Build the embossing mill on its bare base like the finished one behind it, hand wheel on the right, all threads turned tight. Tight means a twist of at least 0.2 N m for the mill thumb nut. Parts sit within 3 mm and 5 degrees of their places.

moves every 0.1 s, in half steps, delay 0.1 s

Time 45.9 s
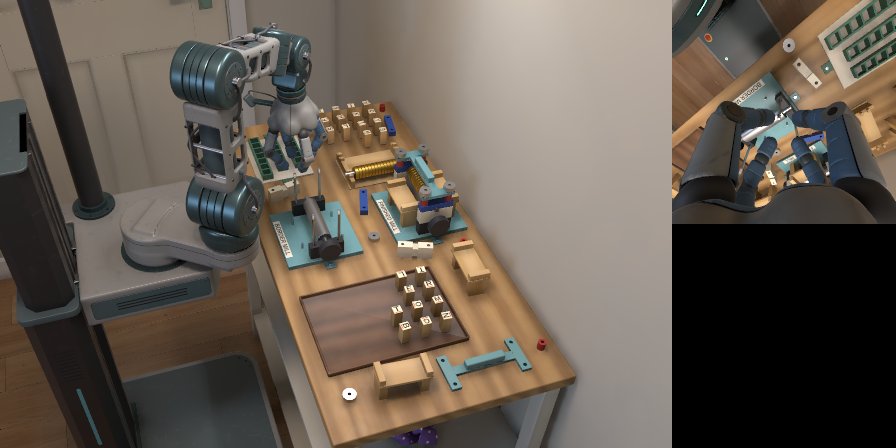C542 R473738576503600500585498552041t500469657i530500656m500530657r471500657e444649513

R468564554499424504500
R475588540499442502500
R483584527502458501500e513514559
R488564519502470501500e511514543
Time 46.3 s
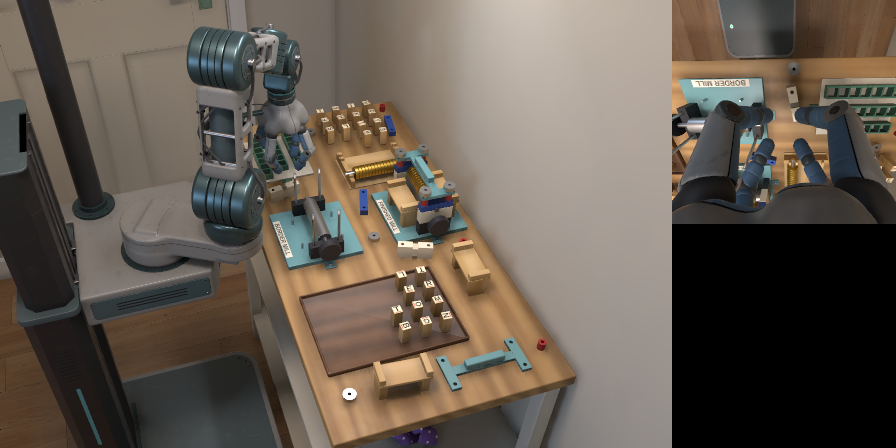C542 R466750588501600499544501590046t500467658i533500658m500533658r467500658e448650528

R493542512502482501500e508512529
R495526507502490501500e503506520
R499512504e503502508
R500502500500498500500e499500502
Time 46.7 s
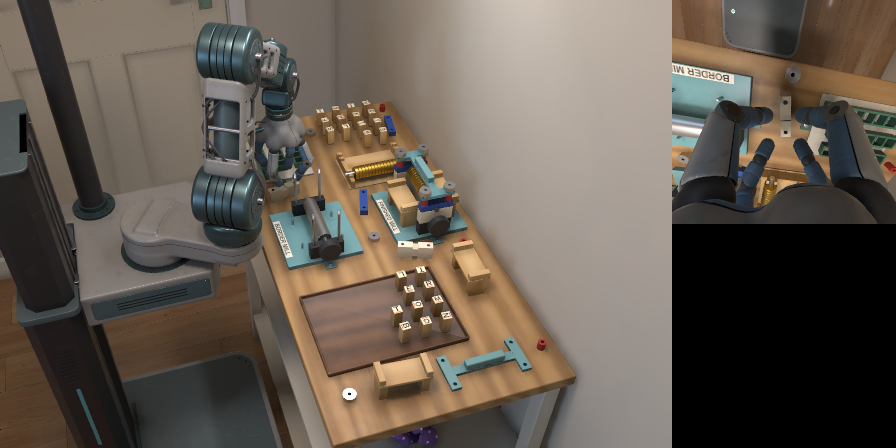C542 R464760591500600500530500596046t500467658i533500658m500533658r467500658e450652535

Re501502498
R500500500
hold
hold
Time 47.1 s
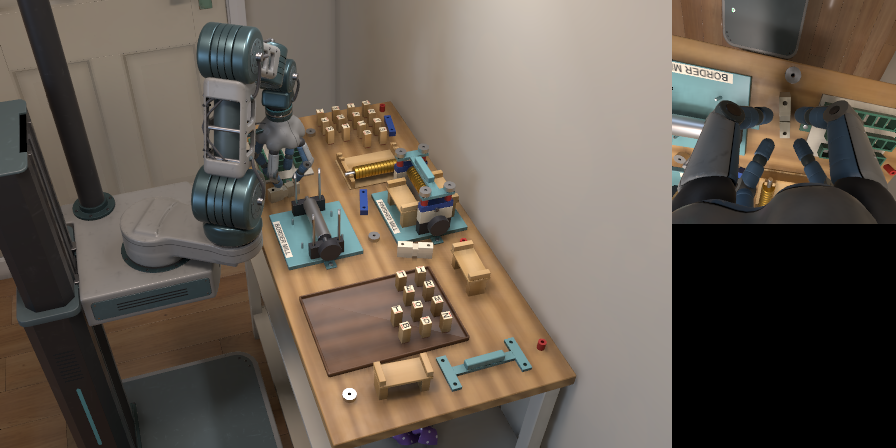C542 R464761591500600500528500596046t500467658i533500658m500533658r467500658e450652535

R499518502
R501536503
R501542503
R500536500t500505500i495500500m500495500r505500500
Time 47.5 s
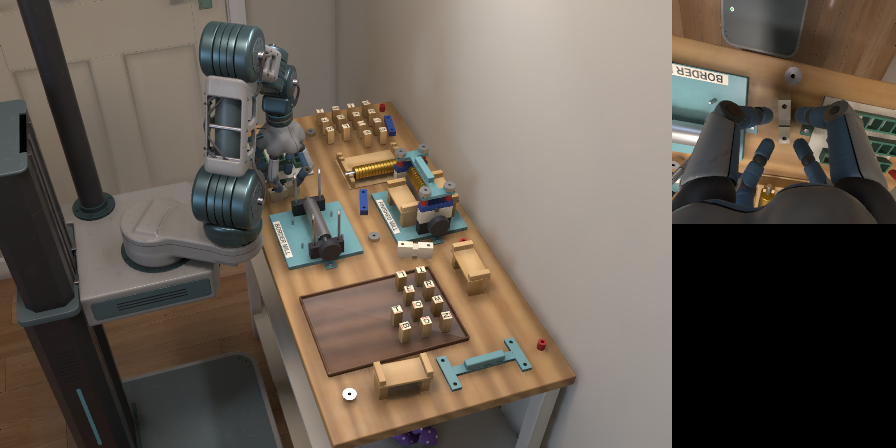C542 R464766591500600499528500596046t500467658i533500658m500533658r467500658e451653538

R500526500
R500516500t500505500i495500500m500495500r506500500
R500508500t500505500i495500500m500495500r506500500
Rt500501499i498500499m500498499r502500499
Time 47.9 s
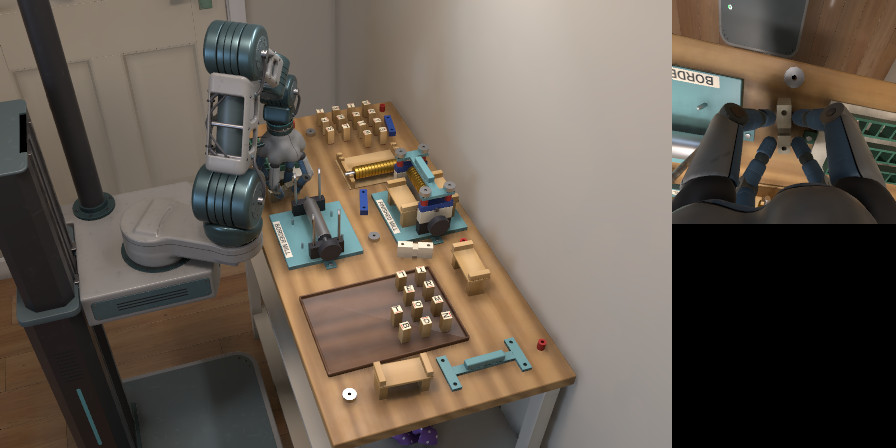C542 R464771591500600500528500596036t500473658i528500658m500528658r473500658e452654542

Rt500505498i492500497m500492497r508500497
Rt500510496i484500493m500484493r516500493
Rt500515494i477500489m500477489r523500489
R501486498t500514493m500478489r522500488
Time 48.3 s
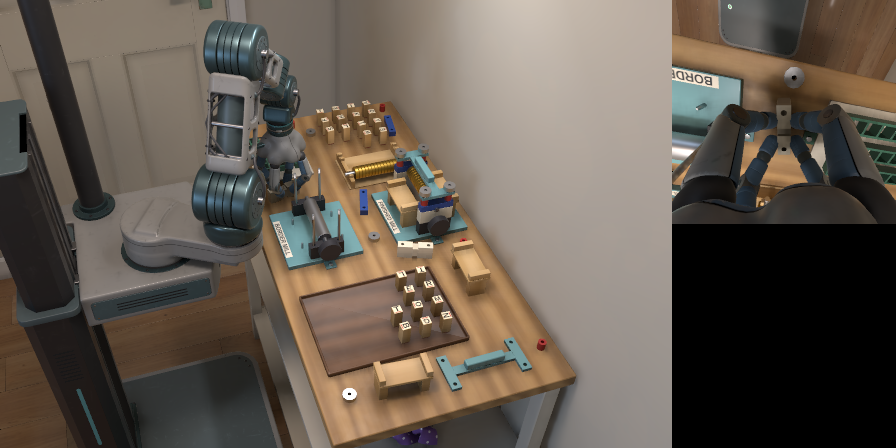C542 R464771591500600500528500596027t500477656i523500656m500523656r477500656e452655542

R501464496t500513494r521500489
R507436492500502500500m500480490
R516410483500506500500
R525394475500510500500
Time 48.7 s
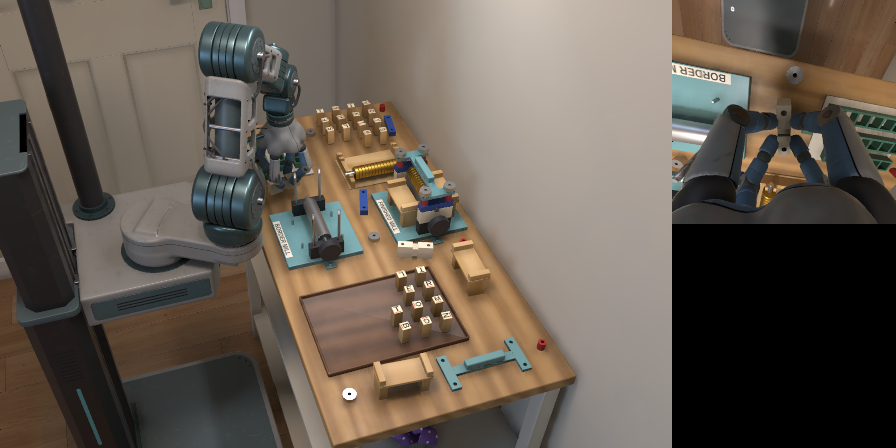C542 R465764591500600500528500596025t500478656i522500656m500522656r478500656e450653537

R530386469500512500500
R535396462500514500500
R540416454500516500500
R543442452497516501500
